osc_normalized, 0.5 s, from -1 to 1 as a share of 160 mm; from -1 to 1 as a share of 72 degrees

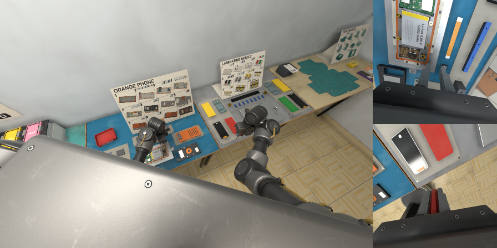R 532 -211 140, 0 0 -100, 36 -93 0, 16. L 407 259 47, 0 0 -100, 80 60 0, 23. Base. Camera 116 17 841, 50 13 -86, 26 -97 0

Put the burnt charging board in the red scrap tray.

[0.000, 0.000, 0.000, 0.000, 0.000, 0.000, 0.99, -0.291, -0.163, -0.049, 0.000, 0.000, 0.000, 0.70, 0.000, 0.000, 0.000]
